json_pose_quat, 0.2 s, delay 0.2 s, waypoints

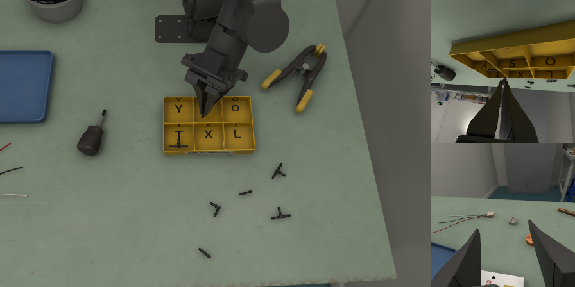R 276 -335 116, 92 35 -19, 37 -93 6, 75. L 275 294 53, 60 -37 -71, 53 85 0, 5. Camera 569 255 612, -38 9 -92, 5 100 7
{"right": {"position": [0.276, -0.335, 0.116], "rotation": [0.096, -0.755, -0.166, -0.627], "gripper": 0.075}, "left": {"position": [0.275, 0.294, 0.053], "rotation": [0.366, 0.256, 0.889, -0.103], "gripper": 0.005}}

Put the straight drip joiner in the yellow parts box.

{"left": {"position": [0.262, 0.299, 0.047], "rotation": [0.365, 0.271, 0.884, -0.113], "gripper": 0.000}}
